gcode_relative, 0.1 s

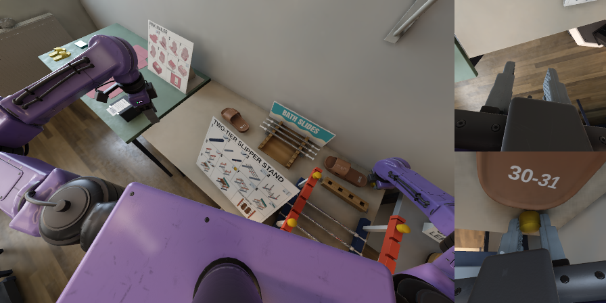R 509 -621 21, 8 -47 -88, 99 16 0, 26. L 380 380 325, 0 0 -100, -76 -65 0, 40. Base. Head 17 63. Camera 110 19 751, 43 13 -89, 30 -96 0

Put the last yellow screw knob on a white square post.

T1 G91 G1 X-0.5 Y0.8 Z6.1 A0.0 B0.0 C0.0 S11.7
